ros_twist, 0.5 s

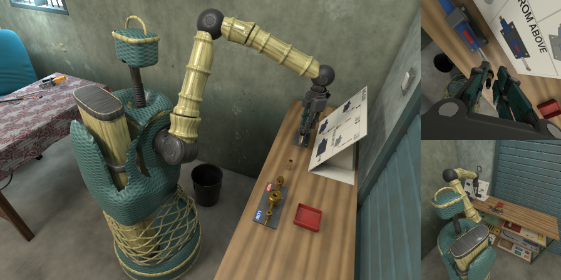R 534 -564 176, 0 1 -100, -54 -84 -1, 19. Base. Camera -456 -903 856, 56 53 -63, 69 -72 0

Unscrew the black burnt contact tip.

twist: {linear: {x: -0.023, y: -0.012, z: -0.001}, angular: {x: 0.01, y: 0.01, z: -1.95}}
gripper: {position: 0.019}
cmd_vel: {linear: {x: 0.000, y: 0.000}, angular: {z: 0.000}}
